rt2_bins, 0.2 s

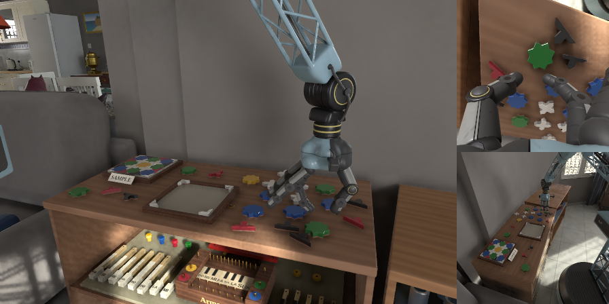R 409 -676 57, 0 0 -100, 13 99 0, 35, tips 0 -31 176, 30 124 157, 0 28 178, -30 124 157. Base. Camera -278 -477 422, 95 4 -31, 3 -100 -4

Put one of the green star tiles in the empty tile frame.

0 113 139 134 128 128 128 196 128 128 128 128 128 128 128 128 128 128 128 128 128 128 128
